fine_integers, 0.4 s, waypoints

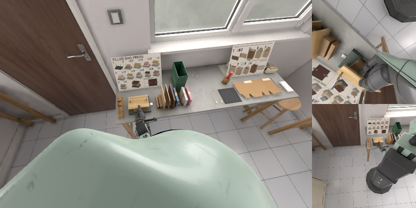R 372 395 807, 64 77 -2, -6 3 -100, 5, tips 20 44 149, 31 68 150, 8 69 150, -14 52 67. Base. Head 34 60. Camera 85 38 1622, 42 28 -86, 56 -83 0
37242,39503,80663,-14923,5996,-4941,523,1953,4445,14900,3101,6837,15005,803,6920,14950,-1373,5197,6748,0,0,0,5996,10423

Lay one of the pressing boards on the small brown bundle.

36533,38813,80023,-14916,5991,-4945,1777,1955,3739,14885,3103,7446,14998,803,7538,14951,-1371,4868,7533,-1,-1,-5,5990,10423
